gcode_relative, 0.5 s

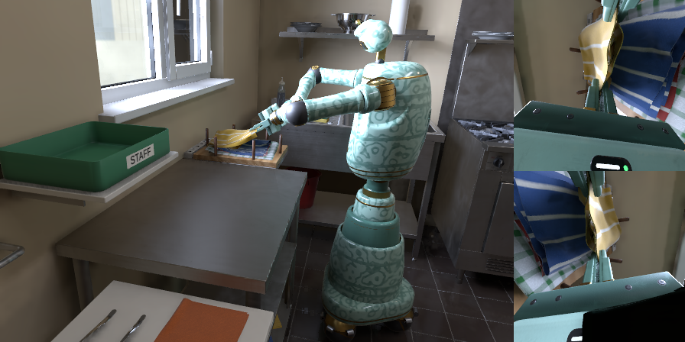R 580 -47 1009, 83 16 -53, 52 9 85, 3. L 590 56 1006, 84 -14 -53, -52 9 -85, 4. Base. Camera 162 1686 1413, 23 -91 -34, -97 -25 3

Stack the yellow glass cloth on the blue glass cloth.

T1 G91 G1 X-25.3 Y1.3 Z-34.0 A0.0 B0.0 C0.0 S0.2
T2 G91 G1 X-22.9 Y1.6 Z-32.4 A0.0 B0.0 C0.0 S3.1
